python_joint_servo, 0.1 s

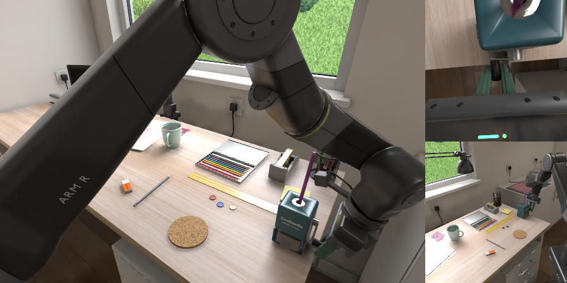R joints 77 60 60 16 71 -128, 193 -576 781, 22 22 -95, 70 -71 0, 15. Torso joints 391. Camera -108 -286 1216, 88 -15 -46, -16 -99 1
arm.servo_j([1.338, 1.039, 1.049, 0.284, 1.232, -2.236])
arm.gripper.move(0.015)
torso.move(0.391)

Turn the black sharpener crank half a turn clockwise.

arm.servo_j([1.349, 0.983, 1.082, 0.280, 1.255, -2.237])
arm.gripper.move(0.012)
